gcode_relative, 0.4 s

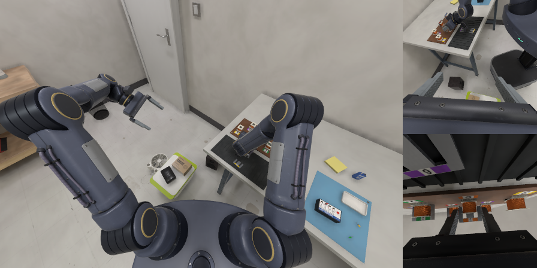R 560 -278 38, 69 -52 -49, 60 80 0, 47. L 487 259 233, -8 -74 -67, -91 33 -25, 110. Camera 48 6 688, 61 4 -79, 7 -100 0

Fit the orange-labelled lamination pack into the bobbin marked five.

T1 G91 G1 X0.2 Y0.1 Z-10.4 A0.0 B0.0 C0.0 S36.9
T2 G91 G1 X0.0 Y-0.2 Z0.0
